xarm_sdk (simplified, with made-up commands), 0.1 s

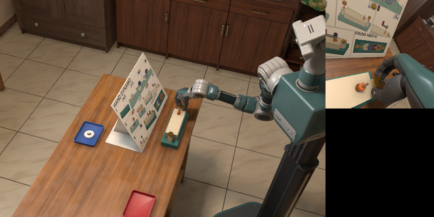R 261 -509 88, 2 0 -100, 15 -99 0, 25, tips 15 26 124, 24 66 125, 6 66 125, -10 41 60, -22 40 54. Base. Camera 969 752 1481, -31 -64 -70, -92 38 6
arm.set_servo_cartesian([260.5, -509.2, 88.1, 179.8, -1.0, 8.9])
arm.set_gripper_position(222)
arm.move_thumb(14.9, 26.4, 124.4)
arm.move_index(23.9, 66.5, 125.3)
arm.move_middle(5.6, 66.5, 125.0)
arm.move_ring(-9.8, 40.9, 59.9)
arm.move_little(-21.8, 39.7, 53.9)
base.move(0.0, 0.0, 0.0)

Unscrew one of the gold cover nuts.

arm.set_servo_cartesian([260.9, -510.9, 88.3, 179.4, -0.5, -9.1])
arm.set_gripper_position(228)
arm.move_thumb(15.0, 26.5, 124.4)
arm.move_index(23.9, 67.5, 125.3)
arm.move_middle(6.1, 67.0, 125.0)
arm.move_ring(-9.8, 40.1, 64.5)
arm.move_little(-20.9, 38.4, 57.8)
